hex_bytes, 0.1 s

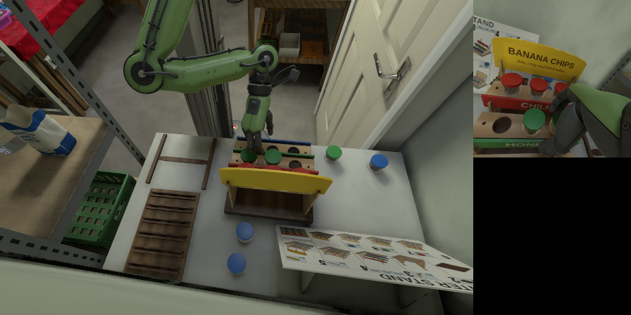R 51 555 391, 23 97 -9, -49 3 -87, 56, tips 15 11 125, 23 82 125, 7 82 126, -10 40 66. Base. Camera 741, -5 85 52, 100 6 0

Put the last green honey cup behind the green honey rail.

8357DF80181E7DE79768B800800800800800800800800800800800800800800800
